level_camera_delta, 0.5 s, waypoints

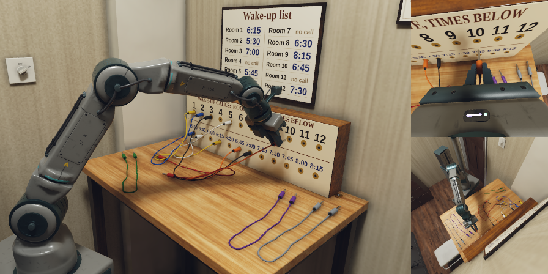R 227 332 996, 49 76 42, 66 -1 -75, 13. Camera 497, 0 31 95, 100 -2 0

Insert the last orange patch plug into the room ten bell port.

R505501505501499500487
